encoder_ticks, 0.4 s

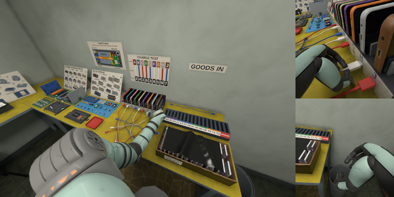R joints -6 63 6 128 88 -64 60, 380 -286 1014, 2 57 -82, 100 -3 0, 14, tips 14 21 91, 14 58 92, 6 37 62. L joints 26 7 17 70 -19 -88 147, 518 464 820, 52 24 -82, 41 -91 0, 0, tips 15 -29 90, 16 -47 92, 6 -36 59. Torso joints 318. Base. Head 43 35. Camera 83 58 1462, 56 56 -61, 69 -73 -4
1978,2760,2115,3508,3050,1323,2732,14,14,21,91,14,58,92,6,37,62,2340,2132,2244,2843,1835,1049,3718,0,15,-29,90,16,-47,92,6,-36,59,318,0,0,2048,2542,2451

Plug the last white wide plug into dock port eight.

1983,2760,2110,3504,3049,1322,2733,14,14,21,91,14,58,92,6,37,62,2362,2143,2245,2805,1832,1061,3724,0,15,-36,87,17,-39,88,6,-36,55,318,0,0,2048,2542,2451
